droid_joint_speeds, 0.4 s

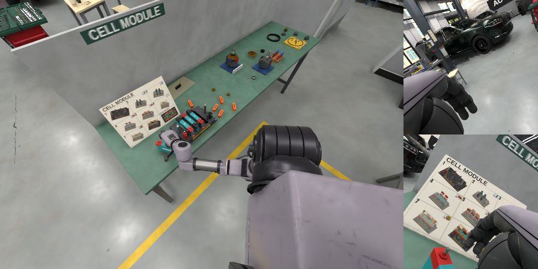R joints -11 13 91 -44 -41 78, 463 -438 939, 37 -20 -91, 65 -65 41, 41, tips 15 19 124, 23 75 125, 5 75 125, -11 40 66, -27 38 59. L joints -57 8 135 -1 -23 18, 229 275 985, 30 -14 -94, -95 -10 -29, 42, tips 15 -18 124, 23 -75 125, 5 -75 125, -13 -76 122, -34 -76 109. Torso joints 617. Base. Camera 173 -67 1714, 10 -51 -86, -98 -19 0

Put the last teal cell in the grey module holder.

[-0.12, 0.19, 0.05, 0.30, 0.45, -0.62, 0.60, 0.000, 0.003, 0.000, 0.000, 0.000, 0.000, 0.000, 0.000, 0.000, 0.000, 0.000, 0.000, 0.000, 0.000, 0.000, 0.00, 0.00, 0.00, 0.00, 0.00, 0.00, 0.56, 0.000, 0.000, 0.000, 0.000, 0.000, 0.000, 0.000, 0.000, 0.000, 0.000, 0.000, 0.000, 0.000, 0.000, 0.000, 0.000, 0.000, 0.000, 0.000]
